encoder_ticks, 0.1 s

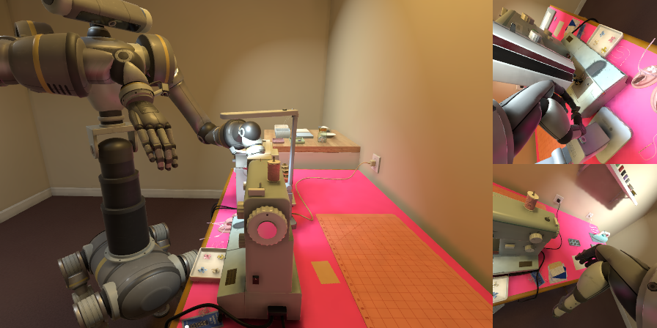R joints 85 33 -89 100 -131 75 -108, 594 -65 1102, 0 0 -100, 100 0 0, 81, tips 13 -10 103, 18 89 104, 3 90 105, -11 90 102, -24 88 86. L joints 7 30 -3 101 35 -72 -38, 495 318 898, 6 30 -95, -77 62 15, 6, tips 15 -25 90, 15 -51 91, 5 -36 57, -8 -35 50, -18 -34 46. Torso joints 341. Camera 1102 -279 1246, -72 63 -29, 66 75 -1
3013,2419,1037,3183,563,2906,821,81,13,-10,103,18,89,104,3,90,105,-11,90,102,-24,88,86,2126,2389,2019,3193,2447,1227,1618,6,15,-25,90,15,-51,91,5,-36,57,-8,-35,50,-18,-34,46,341

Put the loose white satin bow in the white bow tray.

3013,2419,1037,3183,563,2906,821,81,13,-10,103,18,89,104,3,90,105,-11,90,102,-24,88,86,2079,2372,1996,3246,2428,1260,1612,3,15,-28,89,15,-48,90,5,-36,57,-8,-35,50,-18,-34,46,341
